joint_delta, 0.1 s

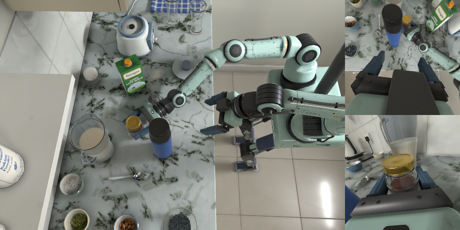R joints -10 74 36 50 -19 -14 141, 666 195 58, 80 59 -11, 60 -80 0, 72. L joints 0 -15 10 99 -18 50 -1, 379 231 284, 64 -9 -77, -14 -99 0, 94. Torso joints 293. Camera 459 589 1092, 4 -41 -91, -100 -4 -2

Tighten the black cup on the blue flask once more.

R502509507494490500500491 L500499501502499500502500
